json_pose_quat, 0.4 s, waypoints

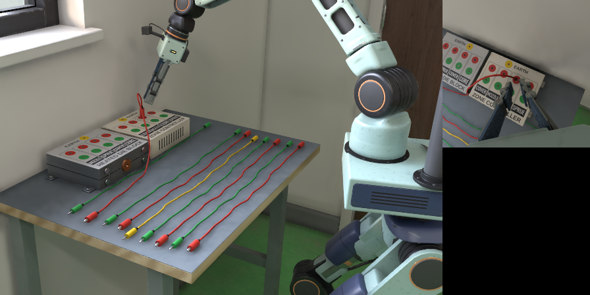R 653 -218 128, 38 13 -92, 36 -93 1, 21. Base. Camera 200 1249 640, 15 -90 -40, -98 -18 3
{"arm": {"position": [0.653, -0.218, 0.128], "rotation": [0.032, -0.962, -0.181, -0.202], "gripper": 0.021}, "base": [0.000, 0.000, 0.000]}

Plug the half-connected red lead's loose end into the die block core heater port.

{"arm": {"position": [0.637, -0.224, 0.177], "rotation": [0.036, -0.963, -0.179, -0.200]}}
